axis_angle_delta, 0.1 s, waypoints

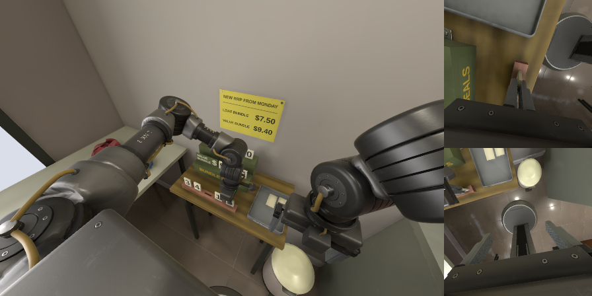R 313 -50 312, 0 0 -100, 0 -100 0, 110. L 454 189 65, 0 0 -100, -100 -4 0, 5. Base. Camera 124 42 684, 66 38 -65, 50 -87 0

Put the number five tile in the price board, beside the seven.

right position: -0.1 0.0 -0.1
left position: 0.0 0.0 3.0; rotation: -0.16 -0.45 -0.88 0.4; gripper: 0.6
base: 0.0 0.0 0.0
